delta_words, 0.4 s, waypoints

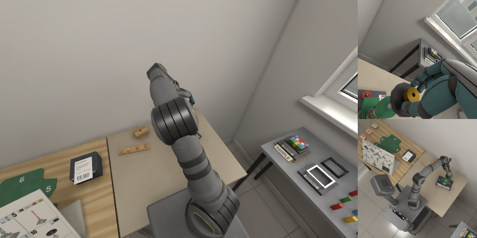R 28 484 530, 3 100 3, 100 -3 3, 27, tips 13 19 104, 18 59 106, 3 59 105. Base. Camera 750, 0 74 67, 100 0 0

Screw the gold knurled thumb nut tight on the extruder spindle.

R left 1 ccw 53 open 6t500498500i500503500m500503500 B500500500
